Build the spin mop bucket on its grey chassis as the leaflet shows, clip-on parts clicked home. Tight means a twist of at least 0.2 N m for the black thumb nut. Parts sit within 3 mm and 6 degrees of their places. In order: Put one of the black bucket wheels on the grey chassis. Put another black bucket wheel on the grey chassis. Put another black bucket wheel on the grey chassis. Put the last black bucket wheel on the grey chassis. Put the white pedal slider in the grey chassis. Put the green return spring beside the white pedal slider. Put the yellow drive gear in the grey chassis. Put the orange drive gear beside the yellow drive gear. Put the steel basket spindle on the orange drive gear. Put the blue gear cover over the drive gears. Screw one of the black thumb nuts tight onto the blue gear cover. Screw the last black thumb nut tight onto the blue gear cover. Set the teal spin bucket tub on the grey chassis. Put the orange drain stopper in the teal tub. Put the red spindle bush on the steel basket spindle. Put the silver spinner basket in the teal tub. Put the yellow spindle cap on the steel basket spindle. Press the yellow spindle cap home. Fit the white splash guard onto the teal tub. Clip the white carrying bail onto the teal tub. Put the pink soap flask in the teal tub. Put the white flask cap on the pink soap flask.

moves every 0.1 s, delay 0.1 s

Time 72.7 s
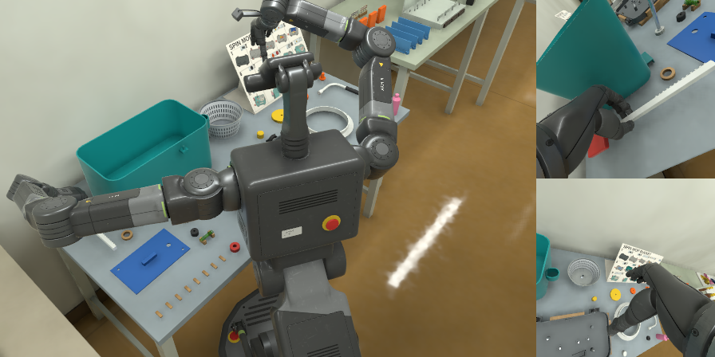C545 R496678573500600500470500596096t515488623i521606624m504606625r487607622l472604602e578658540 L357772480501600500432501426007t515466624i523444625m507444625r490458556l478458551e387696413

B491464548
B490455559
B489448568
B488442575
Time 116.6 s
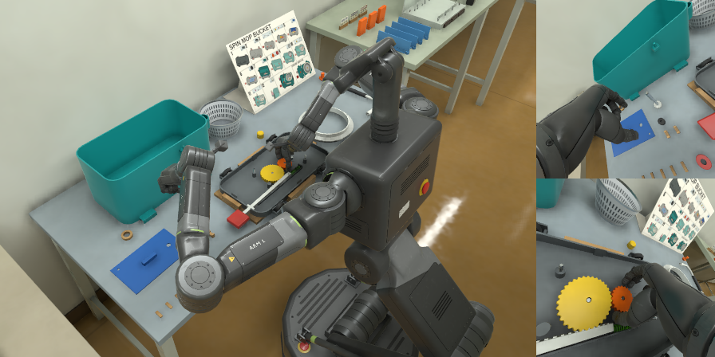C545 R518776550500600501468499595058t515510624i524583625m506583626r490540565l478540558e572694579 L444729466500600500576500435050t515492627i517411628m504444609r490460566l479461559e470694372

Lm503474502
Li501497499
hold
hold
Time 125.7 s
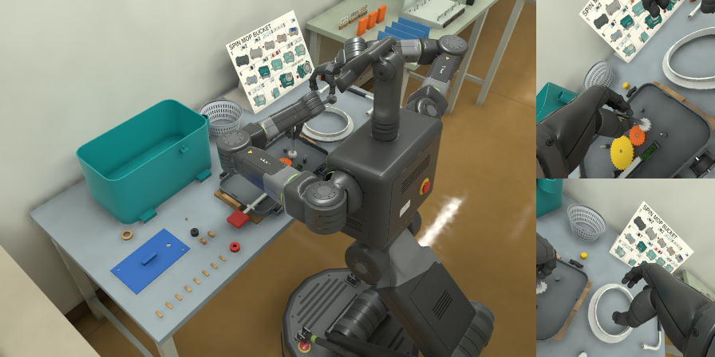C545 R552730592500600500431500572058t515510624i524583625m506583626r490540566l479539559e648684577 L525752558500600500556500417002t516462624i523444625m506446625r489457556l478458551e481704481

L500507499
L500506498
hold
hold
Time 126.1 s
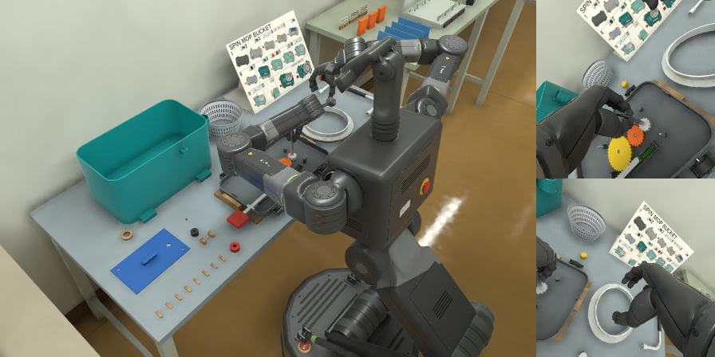C545 R552730592500600500431500572058t515510624i524583625m506583626r490540566l479539559e648684577 L525755558500600499556499417002t516462624i523444625m506446625r489457556l478458551e481706481

hold
L500501499t500494499i499504499m500503499
L500502499t500499500i500501500m500501500
Lt500501500i500499500m500499500
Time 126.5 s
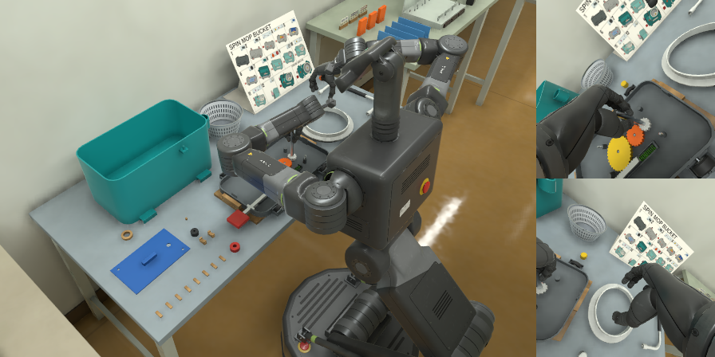C545 R552730591500600500431500572058t515510624i524583625m506583626r490540566l479539559e648684577 L525756558500600500556499417003t515463624i524444625m506446625r489457556l478458551e481707481

Lt500501500i500498500m500498500
L500499499t500502499i500498499m500497499
Lt500503500i500497500m500497500
Lt500508500i500493500m500491500r500502504l500501503
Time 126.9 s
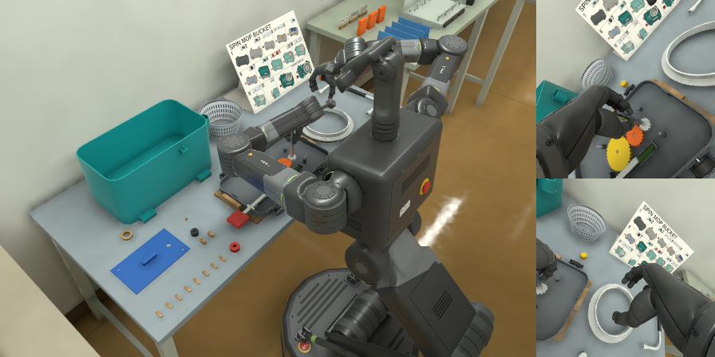C545 R552730592500600500431500572058t515510624i524583625m506583626r490540566l479539559e648684577 L525756558500600500556500417008t515465624i524441625m506443625r489457556l478458551e481707481

Lr500501503
Lt500504500r500502507l501502506
Lm501498500r500500504l501501503
R500488499 L500493499t500504500i500496500m501496500r500500504l500500503
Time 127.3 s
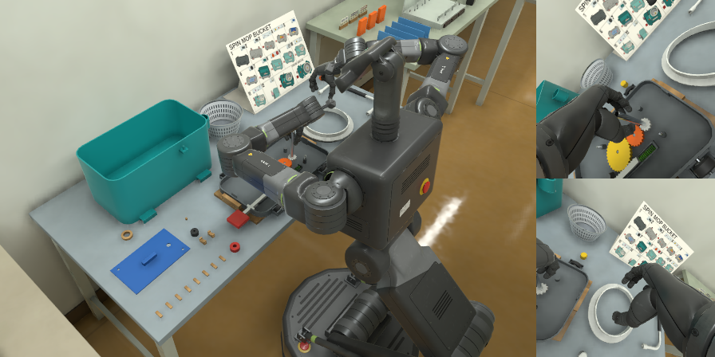C545 R552730592500600500431500572058t515510624i524583625m506583626r490540566l479539559e648684577 L525756558500600500556499417022t515471624i524435625m506435625r490459561l478460556e481707481

R500470499 L500483499t500509500i500491500m500491500r500500502l500500502
R499459498 L500471498t500509500r500500502
R498464497 L500462498e500477503
R499477498 L492461491500499500500i500498500m500498500r500500501l501500501
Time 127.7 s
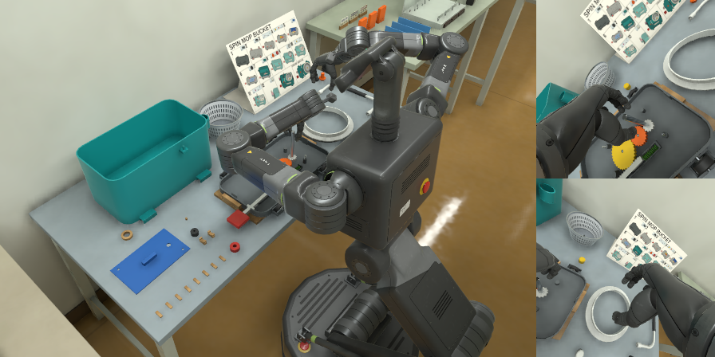C545 R551718591500600500431500572058t515510624i524583625m506583626r490540566l479539559e647682577 L525749558500600500556500417038t515480624i524427625m506426625r490459564l478460558e481704481

R499489499 L480466480r500501501
L468480468500498500500
L462492462500497500500r500501501l500501501
R500499498 L459502460500497500500e468502459
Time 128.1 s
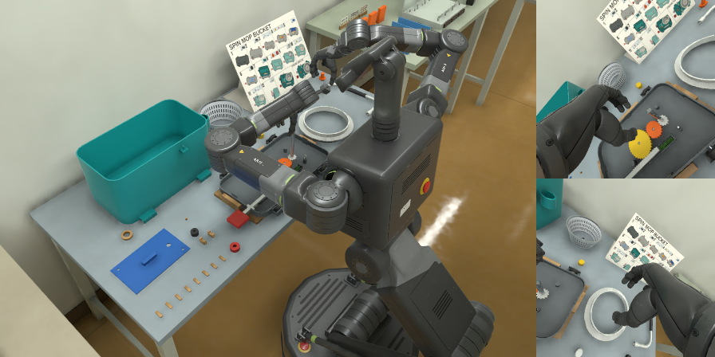C545 R551715591500600500431500572058t515510624i524583625m506583626r490540566l479539559e646679577 L516737549500600500557500418041t515481624i524425625m506425625r490459565l479460559e474697475

L460507460500497500500e471503456
L460509460e473505452
L460508460499497500500e477506450
L459509460499497500500l501500500e480506448
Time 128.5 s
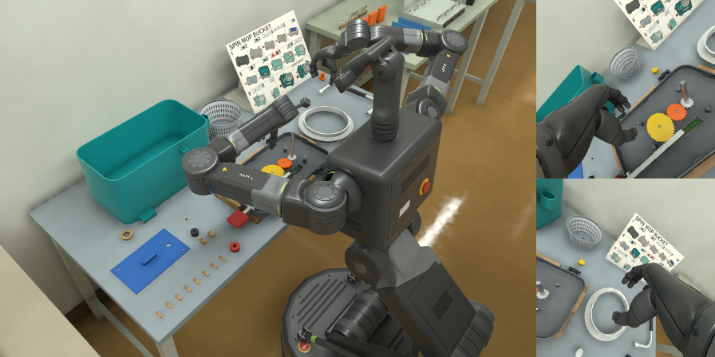C545 R551715591500600500431500572058t515510624i524583625m506583626r490540566l479539559e646680577 L500740533500600500560500420041t515481624i524425625m506425625r490460566l478461560e462699457

L459508460500497500500e484504445
L460509460500497500500e487504443
L460509460500497500500e492503442
L460509460500497500500e496503443
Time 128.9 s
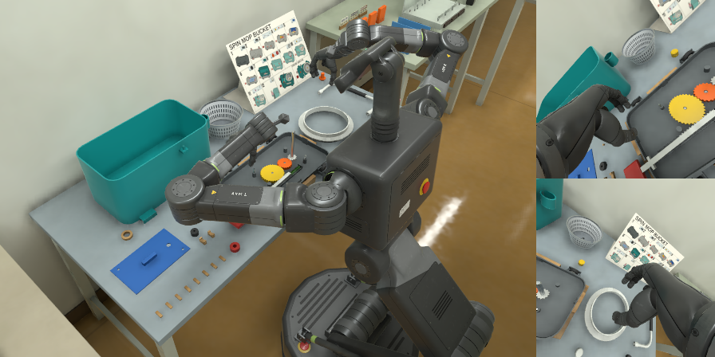C545 R551715591500600500431500572058t515510624i524583625m506583626r490540566l479539559e646680577 L483744517500600500564500423041t515481624i524425625m506425625r490460566l479461560e455701434

L459508459500497500500e500501441
L459509460500497500500e504500443
L459508460500497500500e508497444
L460509460500496500500
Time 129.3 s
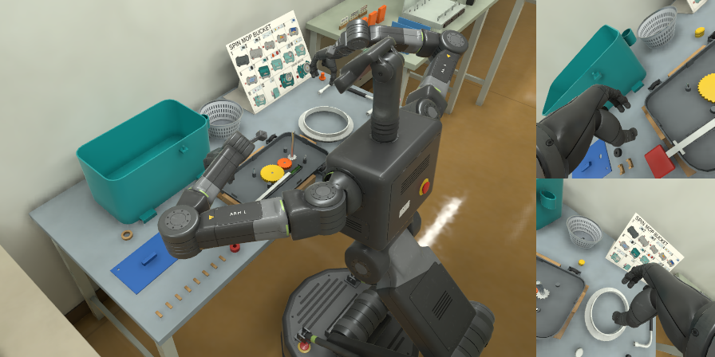C545 R551715591500600500431500572058t515510624i524583625m506583626r490540566l479539559e646680577 L467748501500600500567500426041t515481624i524425625m506425625r490460566l479461560e455702410

L460509460500496500500
L460509460500497501500
L460508461500497501500
L459508460500497500500
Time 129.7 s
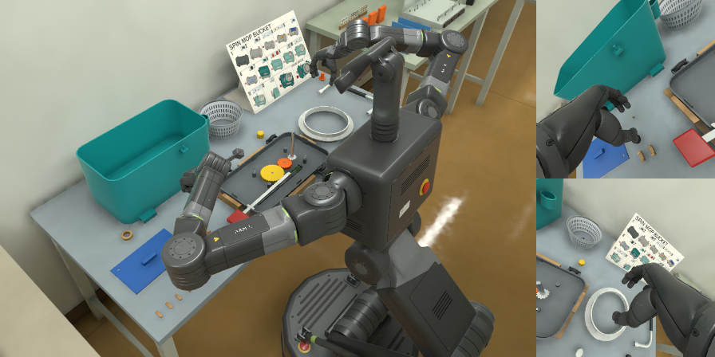C545 R551715591500600500431500572058t515510624i524583625m506583626r490540566l479539559e646680577 L450752484500600500570500429041t515481624i524425625m506425625r490460566l479461560e461701390

L460508461500497500500
L460509460500497500500
L460509460500497500500
L460510461500497500500
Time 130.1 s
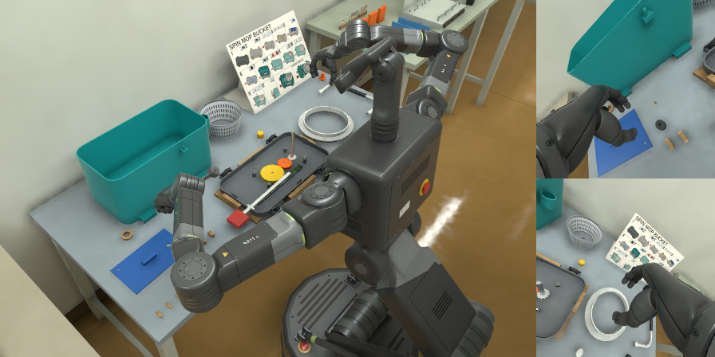C545 R551714591500600500431500572058t515510624i524583625m506583626r490540566l479539559e646680577 L434756468500600500573500432041t515481624i524425625m506425625r490460566l479461560e468699376

L460511461500497501500
L464516465500497501500
L468522469
L478526477500498500500
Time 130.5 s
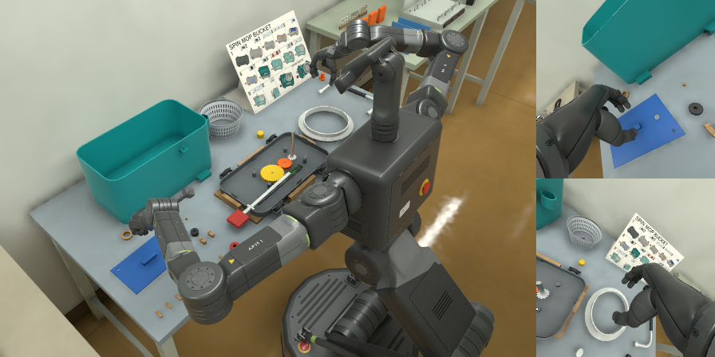C545 R551714591500600500431500572058t515510624i524583625m506583626r490540566l479539559e646680577 L419762453500600500576500435041t515481624i524425625m506425625r490460566l479461560e473698369

L488525487
L496519496
L500510499
R501499500
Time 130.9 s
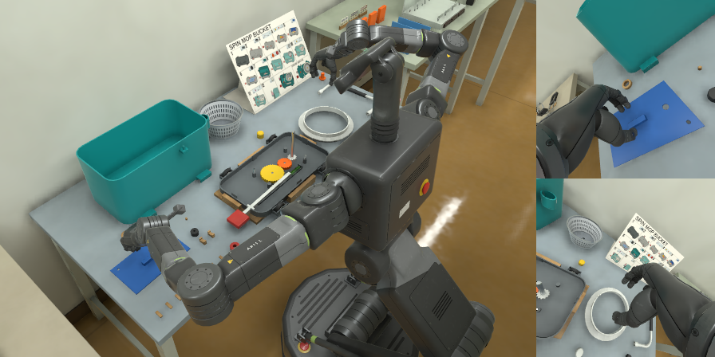C545 R551714591500600500431500572058t515510624i524583625m506583626r490540566l479539559e646680577 L414771448500600500577500436041t515481624i524425625m506425625r490460566l479461560e473699369

L501499500
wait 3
R501499501 L501498501
L501499502
hold
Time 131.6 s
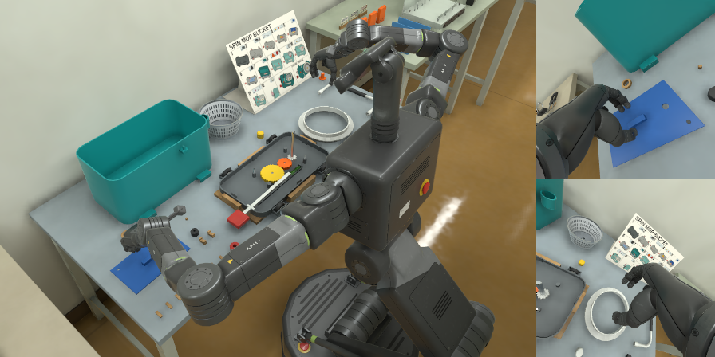C545 R551714591500600500431500572058t515510624i524583625m506583626r490540566l479539559e646680577 L414772448500600500577500436041t515481624i524425625m506425625r490460566l479461560e473699369

hold
hold
L501507499t500495500i500505500m500505500
L501515499
L501519500t500495500i500505500m500505500e496501505
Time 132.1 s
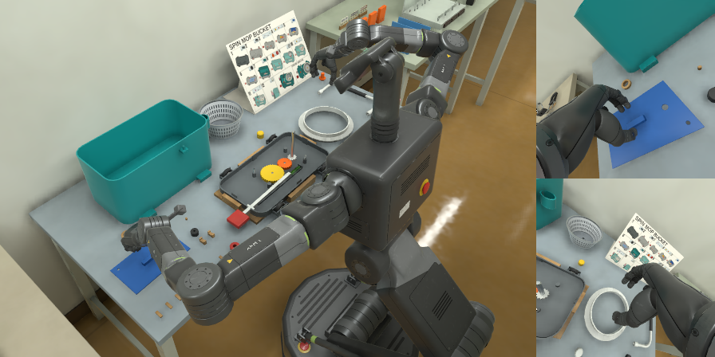C545 R551714591500600500431500572058t515510624i524583625m506583626r490540566l479539559e646680577 L414772449500600500577500436039t515480624i524426625m506426625r490460566l479461560e472700370

L500516500t500496500i500505500m500505500
L500510500t500496500i500505500m500505500
L501507500t500496500i500505500m500505500
Lt499496500i500506500m500505500
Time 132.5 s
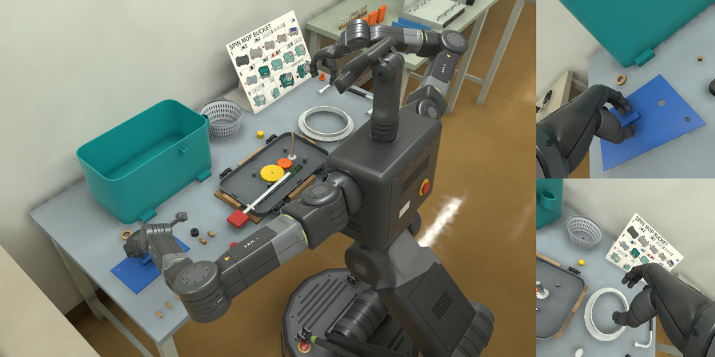C545 R551714591500600500431500572058t515510624i524583625m506583626r490540566l479539559e646680577 L414780449500600500577500436026t516474624i524433626m506433625r490460566l479461560e471700371

Lt499495500i500505500m500505500
Lt500495500i500506500m500505500
Lt500495500i500506500m500505500
Lt500495500i500506500m500505500
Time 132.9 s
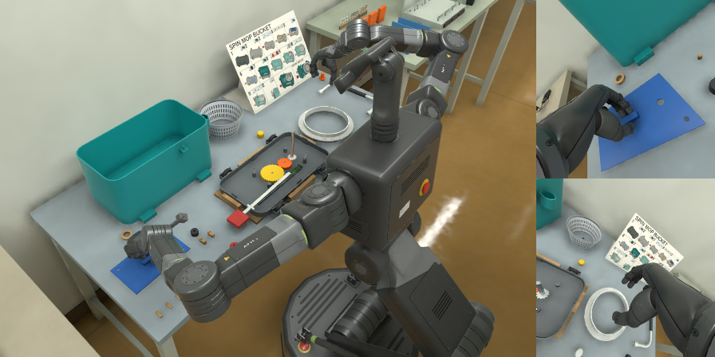C545 R551714591500600500431500572058t515510624i524583625m506583626r490540566l479539559e646680577 L414780449500600500577500436014t515469625i524440626m506439625r490460566l479461560e471701372

Lt500500499i500501500m500503500
Lt501491497i499505498m500503498r500500499l500500499
Lt502482494i498508496m500506496r500500497l500500497
Lt502476492i498511496m500509495l501500497
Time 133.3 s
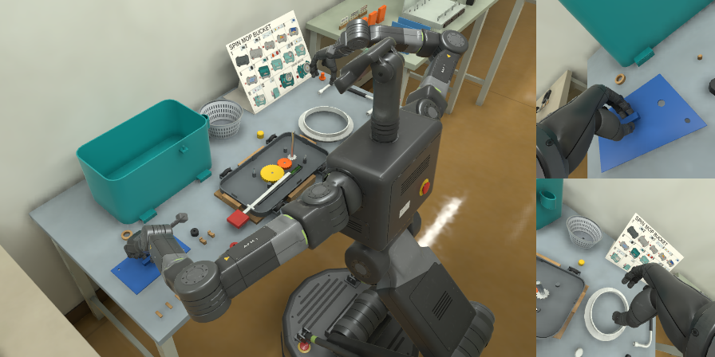C545 R551714591500600500431500572058t515510624i524583625m506583626r490540566l479539559e646680577 L414780449500600500577500436011t515468624i524443626m506442626r490460566l479461559e471701372

Lt502478492r500500497
Lr500500497l501499497
hold
Lr500500497l500500498
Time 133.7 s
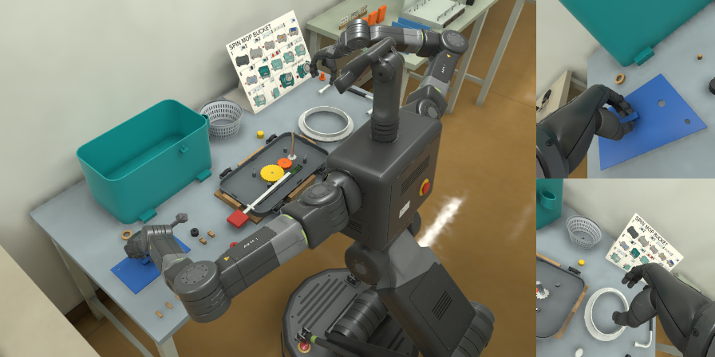C545 R551714591500600500431500572058t515510624i524583625m506583626r490540566l479539559e646680577 L414780449500600500577500436009t515466624i525443626m507442625r490460562l479461556e471701372

L501492500i497511495r500499497l500500498
L502481501
L508470507
L518464516t503479492i497511496r500499498l500499498
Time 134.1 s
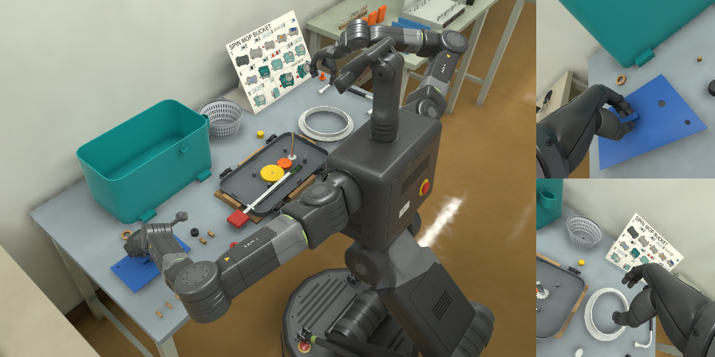C545 R551714591500600500431500572058t515510624i524583625m506583626r490540566l479539559e646680577 L414778449500600500577500436008t515466624i524443625m507442625r490459558l479460553e471700371

L528465526
L535472532
L538478536r500499499l500499499
L539482536
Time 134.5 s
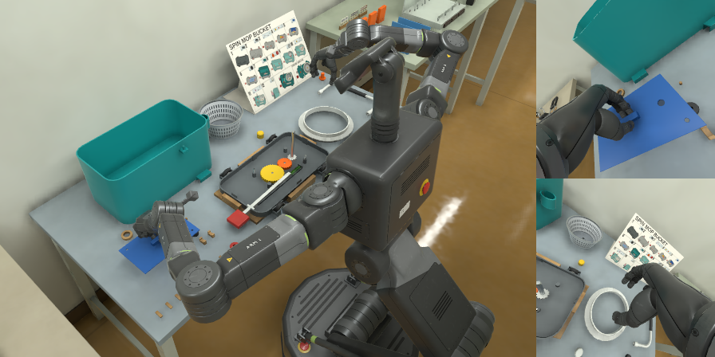C545 R551714591500600500431500572058t515510624i524583625m506583626r490540566l479539559e646680577 L424765458500600500577500436009t515466624i524442626m507442625r490459557l478459551e471698371

L539484536
L539484536
L539484537e483503530
L539484537e482502535
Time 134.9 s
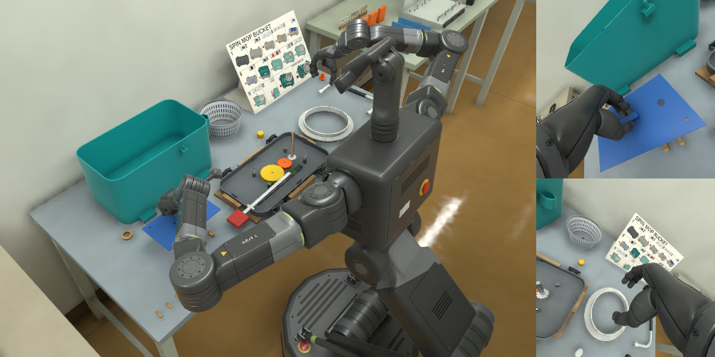C545 R551714591500600500431500572058t515510624i524583625m506583626r490540566l479539559e646680577 L439758473500600500577500436009t515466624i524442626m507442625r490458556l478458551e466700378

L539484536e482501539
L540485535
L539484535
L539484536500499500500
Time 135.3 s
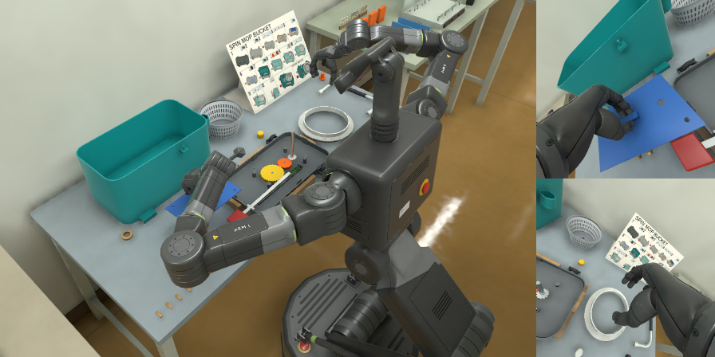C545 R551714591500600500431500572058t515510624i524583625m506583626r490540566l479539559e646680577 L455752488500600500577500436008t515466624i524442626m507442625r490458556l478458551e459701394

L540483536
L540483536
L539484535e498495559
R500499499 L539484536e502493560
